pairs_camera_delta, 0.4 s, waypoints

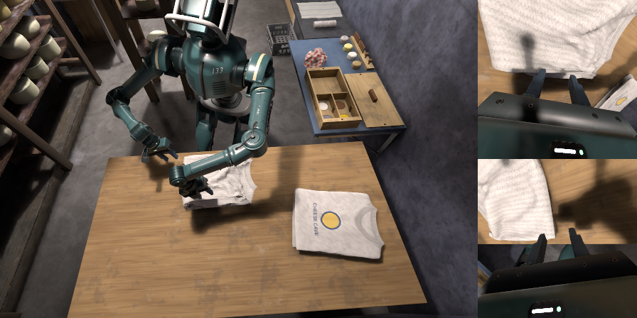R -321 -7 1143, 38 48 79, -93 21 31, 44. L -145 152 1044, 36 43 83, 91 -35 -22, 45. Base. Camera 1060, -3 -52 -85

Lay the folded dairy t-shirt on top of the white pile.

R: position x=+42 y=+2 z=-2 rotation rx=+0.0 ry=-1.3 rz=-2.0 | L: position x=+0 y=+0 z=+0 | base forward=+14 left=-22 turn_left=-2.5
